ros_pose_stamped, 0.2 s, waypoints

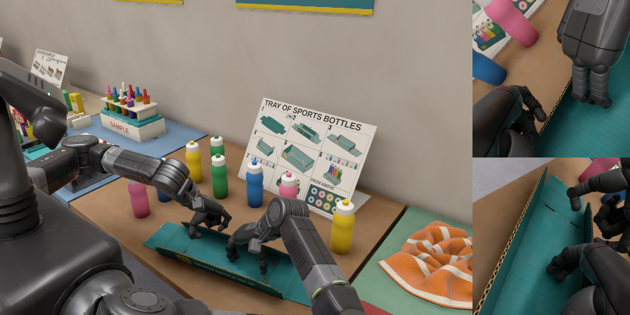R 443 -85 16, 2 1 -100, -2 100 1, 74, tips 12 0 124, 24 91 125, 7 88 125, -10 40 62, -22 40 56. L 439 39 48, -13 4 -99, -94 31 14, 32, tips 16 -15 107, 15 -82 110, 6 -44 74, -10 -40 66, -21 -39 60. Base. Camera -103 -510 699, 68 56 -48, 61 -79 -4
right_pose: {position: {x: 0.4430, y: -0.0853, z: 0.0164}, orientation: {x: -0.010, y: 1.000, z: 0.004, w: 0.009}}
right_gripper: {position: 0.0744}
right_thumb: {thumb_x: 0.0125, thumb_y: 0.0000, thumb_z: 0.1242}
right_index: {index_x: 0.0244, index_y: 0.0910, index_z: 0.1251}
right_middle: {middle_x: 0.0070, middle_y: 0.0878, middle_z: 0.1245}
right_ring: {ring_x: -0.0102, ring_y: 0.0403, ring_z: 0.0621}
right_little: {little_x: -0.0216, little_y: 0.0399, little_z: 0.0565}
left_pose: {position: {x: 0.4392, y: 0.0393, z: 0.0475}, orientation: {x: 0.587, y: -0.807, z: -0.055, w: 0.042}}
left_gripper: {position: 0.0323}
left_thumb: {thumb_x: 0.0157, thumb_y: -0.0155, thumb_z: 0.1073}
left_index: {index_x: 0.0151, index_y: -0.0820, index_z: 0.1097}
left_middle: {middle_x: 0.0063, middle_y: -0.0436, middle_z: 0.0743}
left_ring: {ring_x: -0.0098, ring_y: -0.0400, ring_z: 0.0663}
left_little: {little_x: -0.0212, little_y: -0.0389, little_z: 0.0596}
base: {forward: 0.0000, left: 0.0000, turn_left: 0.000}

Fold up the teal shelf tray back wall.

right_pose: {position: {x: 0.4441, y: -0.0883, z: -0.0008}, orientation: {x: -0.006, y: 1.000, z: 0.003, w: 0.000}}
right_gripper: {position: 0.0595}
right_thumb: {thumb_x: 0.0151, thumb_y: 0.0051, thumb_z: 0.1249}
right_index: {index_x: 0.0240, index_y: 0.0893, index_z: 0.1258}
right_middle: {middle_x: 0.0066, middle_y: 0.0888, middle_z: 0.1253}
right_ring: {ring_x: -0.0096, ring_y: 0.0405, ring_z: 0.0623}
right_little: {little_x: -0.0210, little_y: 0.0397, little_z: 0.0558}
left_pose: {position: {x: 0.4385, y: 0.0377, z: 0.0780}, orientation: {x: 0.580, y: -0.811, z: -0.062, w: 0.047}}
left_gripper: {position: 0.0256}
left_thumb: {thumb_x: 0.0155, thumb_y: -0.0154, thumb_z: 0.1079}
left_index: {index_x: 0.0171, index_y: -0.0678, index_z: 0.1080}
left_middle: {middle_x: 0.0066, middle_y: -0.0436, middle_z: 0.0745}
left_ring: {ring_x: -0.0099, ring_y: -0.0401, ring_z: 0.0654}
left_little: {little_x: -0.0215, little_y: -0.0388, little_z: 0.0590}
